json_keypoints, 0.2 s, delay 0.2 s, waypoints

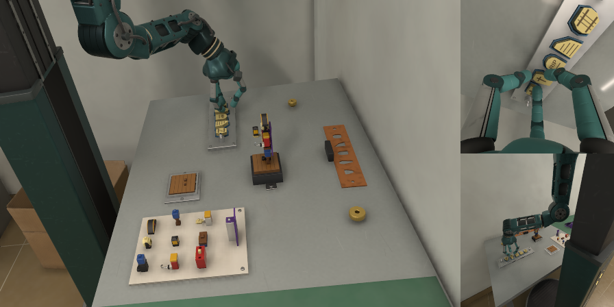R 290 201 45, -1 3 -100, -100 9 1, 25, tips 0 -19 152, 19 11 153, -18 10 152. Base. Camera 287 -851 622, -1 81 -58, 99 -8 -12
{"arm": {"points": [291.0, 197.6, 165.0, 312.4, 198.9, 44.9, 268.0, 202.7, 45.3], "thumb": [0.0, -19.3, 151.9], "index": [18.8, 10.8, 152.7], "middle": [-18.0, 10.4, 152.5]}, "base": [0.0, 0.0, 0.000]}

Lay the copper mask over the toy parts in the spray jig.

{"arm": {"points": [315.6, 170.8, 192.5, 336.8, 169.0, 72.2, 292.3, 177.4, 72.8], "index": [17.5, 10.7, 152.5], "middle": [-17.3, 9.9, 152.5]}, "base": [-0.1, 0.0, 0.000]}
